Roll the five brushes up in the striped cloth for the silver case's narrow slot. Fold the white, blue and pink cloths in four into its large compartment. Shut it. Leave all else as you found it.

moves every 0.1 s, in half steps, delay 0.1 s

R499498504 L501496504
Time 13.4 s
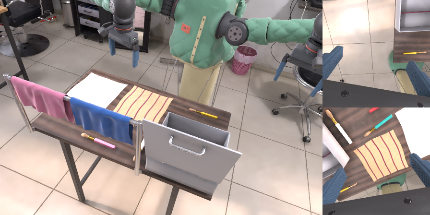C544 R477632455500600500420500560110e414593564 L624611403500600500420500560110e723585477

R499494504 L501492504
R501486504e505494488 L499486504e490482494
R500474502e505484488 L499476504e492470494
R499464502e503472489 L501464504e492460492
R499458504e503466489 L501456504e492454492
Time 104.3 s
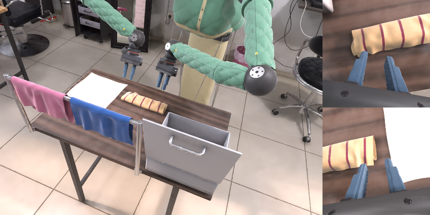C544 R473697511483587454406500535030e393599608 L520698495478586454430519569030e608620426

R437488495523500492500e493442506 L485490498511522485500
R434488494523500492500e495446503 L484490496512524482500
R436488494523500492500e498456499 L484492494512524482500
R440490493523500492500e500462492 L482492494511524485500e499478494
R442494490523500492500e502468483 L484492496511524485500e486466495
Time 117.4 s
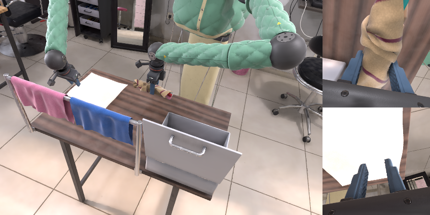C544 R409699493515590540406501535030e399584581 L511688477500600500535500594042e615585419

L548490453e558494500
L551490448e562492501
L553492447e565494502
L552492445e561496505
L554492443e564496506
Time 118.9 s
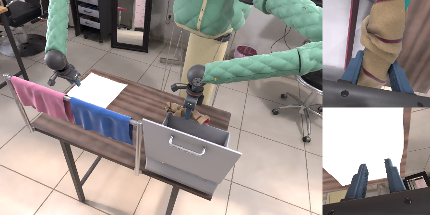C544 R410699492515590540406500535030e399584581 L551685435500600500535500594042e668579426

L530506472e514506505
L525506477e507504502
L522506482
L517504485
L514502488
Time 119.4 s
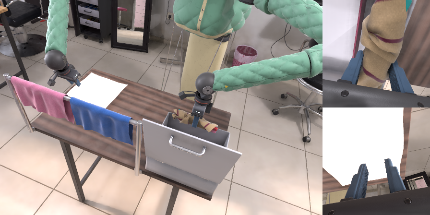C544 R410699492515590540406500535030e399584581 L560687426500600500535500594042e675579429

L509500494
hold
L500496502
hold
hold
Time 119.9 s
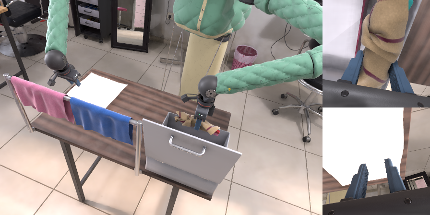C544 R410699492515590540406500535030e399584581 L562688424500600500535500594042e677580430

hold
hold
hold
hold
L501496504500502500500
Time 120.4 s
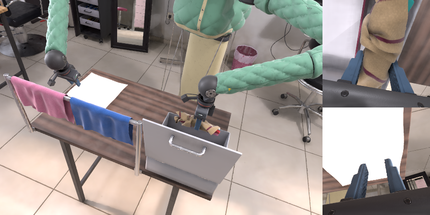C544 R410699492515590540406500535030e399584581 L562688424500600500535500594042e677580430

hold
hold
hold
hold
hold
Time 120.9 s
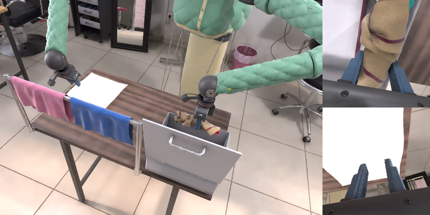C544 R410699492515590540406500535030e399584581 L562688424500600500535500594042e677580430

hold
hold
hold
hold
hold
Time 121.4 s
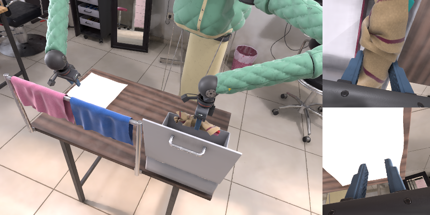C544 R410699492515590540406500535030e399584581 L562688424500600500535500594042e677580430

hold
hold
hold
hold
hold
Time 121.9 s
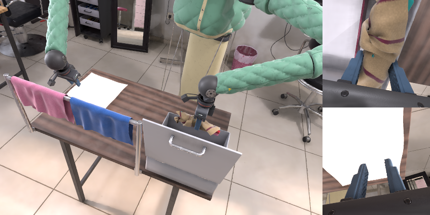C544 R410699492515590540406500535030e399584581 L562688424500600500535500594042e677580430

hold
hold
hold
hold
hold
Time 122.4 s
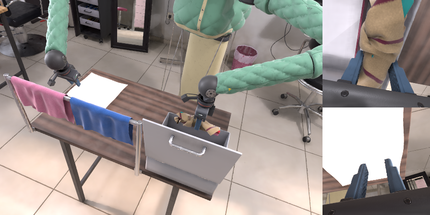C544 R410699492515590540406500535030e399584581 L562688424500600500535500594042e677580430

hold
hold
hold
hold
hold
